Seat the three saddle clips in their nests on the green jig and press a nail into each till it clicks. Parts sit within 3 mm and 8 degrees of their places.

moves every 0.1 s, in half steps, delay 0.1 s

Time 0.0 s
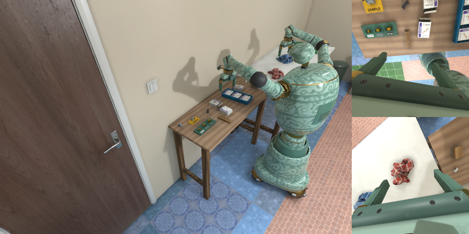C539 R735706695500600500410501456110e787676651 L572701560500600499590500544110e599648493

hold
B500503505
B502510518
R498498497 B503519536
B504528551
B504534562
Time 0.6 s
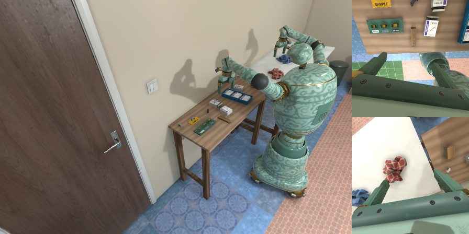C539 R719706695500600500413500450110e777676654 L566700548500600499586501550110e597648486

B504537567
L502498496 B504536567
B504532560
B504526548
R504500502 B503518533
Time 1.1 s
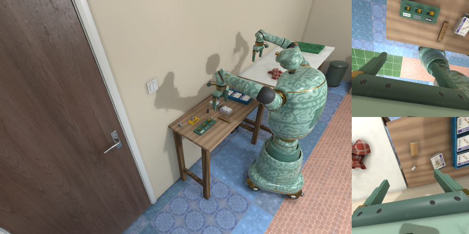C539 R664706684501600501427501432110e731676659 L549701506500600500572500569110e595648454

B501509516
hold
hold
hold
hold
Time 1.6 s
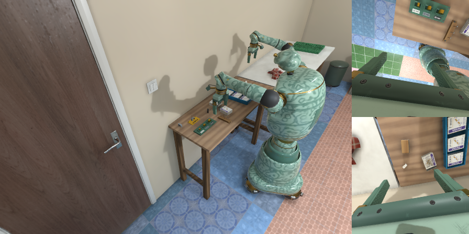C539 R655706682500600500430500429110e719676658 L548700499500600499569501572110e596648445

hold
hold
hold
hold
hold
R502518506500478500500
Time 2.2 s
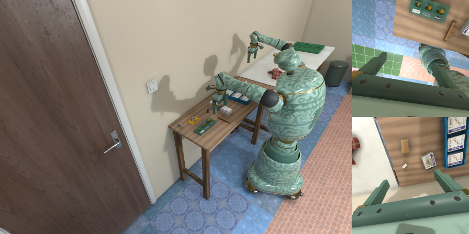C539 R655706681500600501430501429110e719676658 L548701499500600499569500572110e596648445

R503538515500454500500
R502556525500432500500
R502566528500420500500
R503572529500414500500
R503574529500414500460
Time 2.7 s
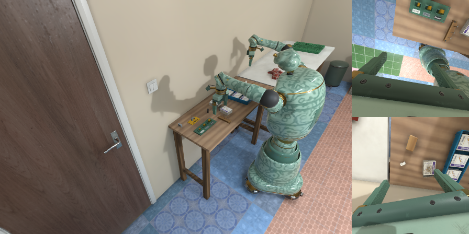C539 R655717686501600500468501405110e720680659 L548701499500600499569500572110e596648445

R504574531501412502460
R501572531499412503460
R503572529501412502460
R503572529501412502460
R503574529501412502500
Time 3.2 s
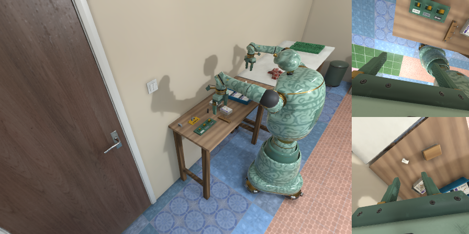C539 R656737694500600500547500412038e720688660 L548701499500600499569500572110e596648445

R501578531500414500500
R502586528501420502500
R502590525501430502500
R503578515501454502500
R502558506503478501500
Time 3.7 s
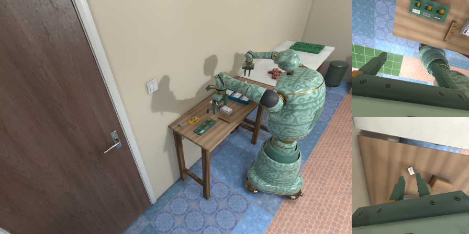C539 R656759701500600499594500467028e716696661 L548701499500600499569500572110e596648445

R501530502503492501500
R500508500
R500498500500500500500
hold
hold
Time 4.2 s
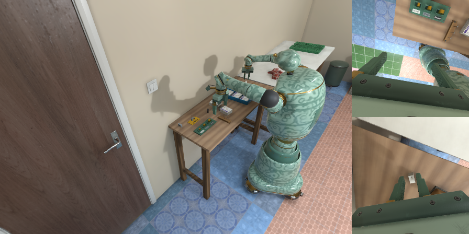C539 R656767702500600500597500477028e715700661 L548701499500600499569500572110e596648445

hold
hold
hold
R502498499
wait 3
R500512500
R502526499
R502530499
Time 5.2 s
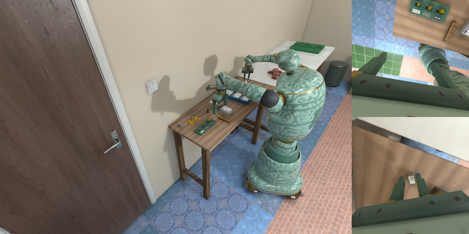C539 R656768702500600500597500477028e715700661 L548701499500600499569500572110e596648445

R500526500
R500514500
R500504500
hold
R502498499500500500472
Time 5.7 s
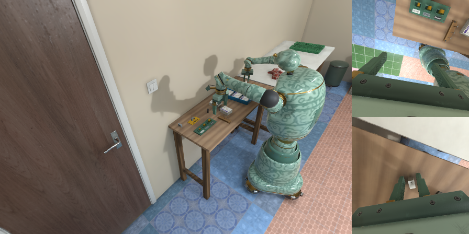C539 R657773702500600500597500477028e714703661 L548701499500600499569500572110e596648445

hold
hold
R500500500
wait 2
R500472500
R501444497500496500500
R501418490500484500500
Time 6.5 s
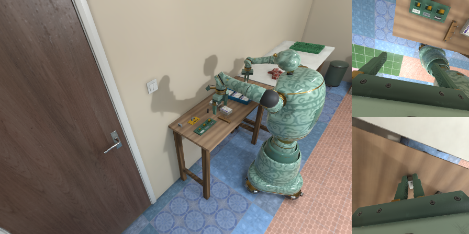C539 R657771703500600500597500477013e714702661 L548701499500600499569500572110e596648445

R503410479500468500500
R503422465500444500500
R502446453500424500500
R502468448499414498500
R503482447497412499500
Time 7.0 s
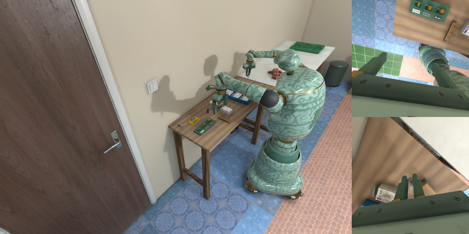C539 R657752696500600501599500516013e720692661 L548701499500600499569500572110e596648445

R502492446498412501500
R502498446500412500500
R501498447500412500500
R502498448498414501500e512484497
R503500447497414499500e512486497
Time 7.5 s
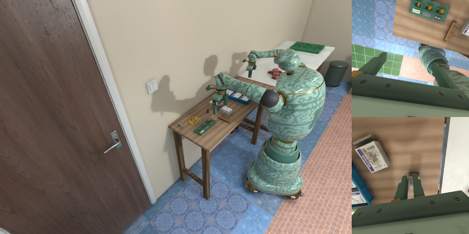C539 R657749682500600501556499583013e726690660 L548701499500600499569500572110e596648445

R502500448500414500500
R502500448500414500500
R501498451500418500500
R502498460498434501500
R502500470497452499500
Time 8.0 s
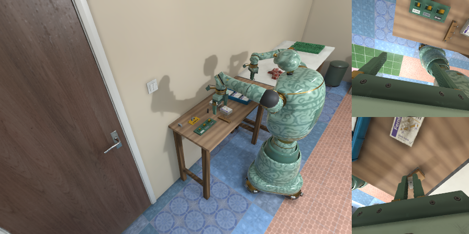C539 R657749668500600501482499598013e729687659 L548701499500600499569500572110e596649445

R502500484499474498500
hold
hold
hold
B500503501
B501508503
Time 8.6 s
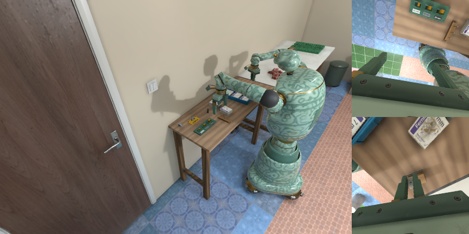C539 R658749664501600500460500592013e729687659 L548701499500600499569500572110e596649445

B501515505
R498498497 B502521507
B502526509
B503532511
B503537513
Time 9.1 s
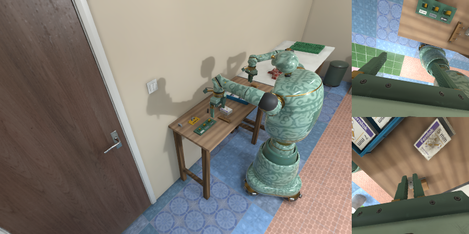C539 R648749658500600500458500591013e720687654 L542701490500600499568501573110e591648438

B504542515
B504547517
B504551518
B504555519
B504558520
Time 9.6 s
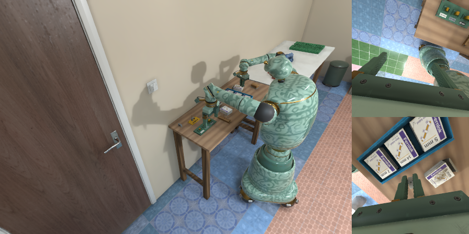C539 R623749640501600500453500588013e695687641 L527701467500600499564501577110e579649417

B505561521
B505563522
B505565523
B505566523
B505566523
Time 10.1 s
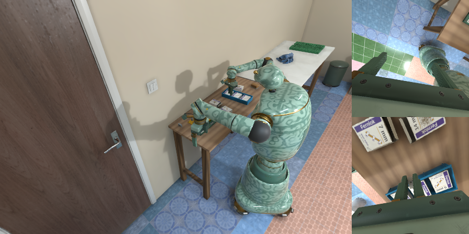C539 R590749613501600500446500584013e662687619 L507701432500600499557500582110e563649387

B505566523
B505566523
B505565523
B505563522
B504561521
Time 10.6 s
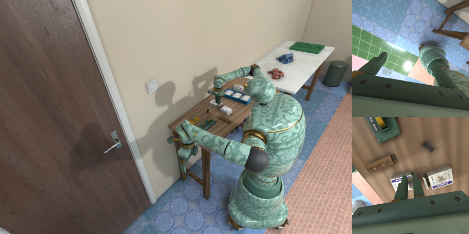C539 R557749580501600500439500580013e628687592 L490701393500600499550500586110e550649353

B504558520
B504555519
B504551518
B504547516
B504542515
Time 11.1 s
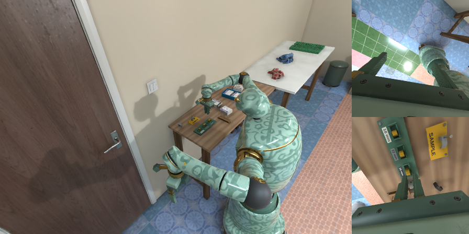C539 R531749550501600500434500575013e601687567 L478701359500600500544500590110e540649323

B503537513
B503532511
B502526509
B502520507
B501514505
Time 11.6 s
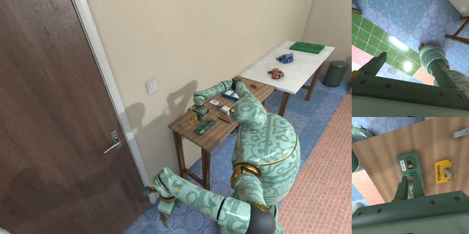C539 R516749530501600500430500572013e585687551 L471701337500600500540500592110e535649304

B501508503
hold
hold
hold
hold
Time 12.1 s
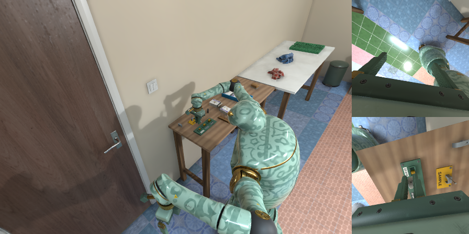C539 R513749526501600500430500571013e581687547 L470701332500600499539500592110e534649300

hold
R501516502
R501536504498500501500
R501550504
R499554503499500503500
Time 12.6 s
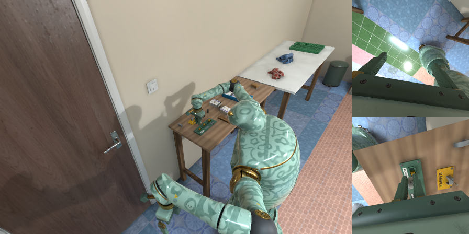C539 R513753527500600500430500571013e581688548 L470701332500600499539500592110e534649300

R500548500
R502536499
R502518499
hold
hold
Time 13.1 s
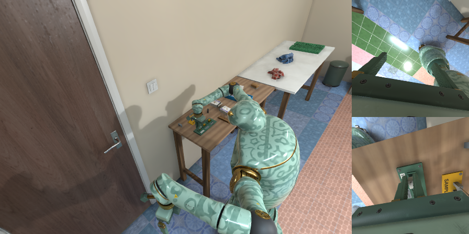C539 R513764527499600500430500571013e581693548 L470701332500600499539500592110e534649300

R499508503
R499516506
R501518504
R501514502
R500512500
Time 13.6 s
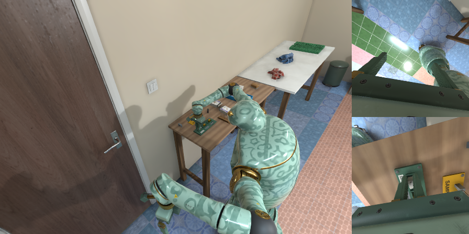C539 R513767528499600499430500571013e580694548 L470701332500600499539500592110e534649300

R500512500
R500510500
R500508500
hold
hold
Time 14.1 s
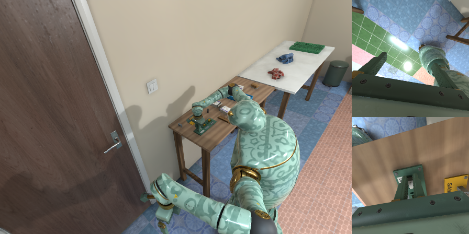C539 R512770528499600500430500571013e580696548 L470701332500600499539500592110e534649300

hold
R502500499500500500515
hold
R500500500
hold
R501486502
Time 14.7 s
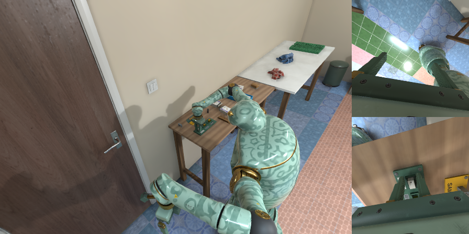C539 R512770528500600500430500571028e580696548 L470701332500600499539500592110e534649300

R503462501
R509444513500518500500
R517440537500548500500
R526456554499570498500
R530476564499580498500
